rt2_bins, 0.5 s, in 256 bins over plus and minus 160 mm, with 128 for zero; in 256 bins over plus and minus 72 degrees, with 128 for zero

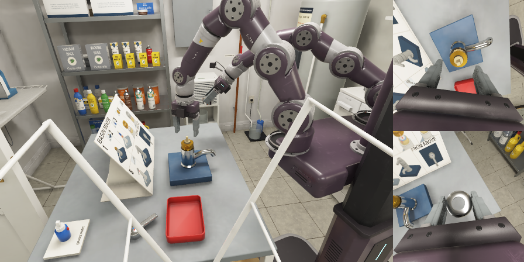R 554 250 227, 31 58 -75, 88 -47 0, 54. L 343 429 197, 0 1 -100, -68 -73 -1, 70. Base. Camera -393 651 643, 81 -29 -50, -35 -94 -3

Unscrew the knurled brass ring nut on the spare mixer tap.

0 128 128 128 128 128 128 134 128 128 128 128 129 35 66 128 128 128
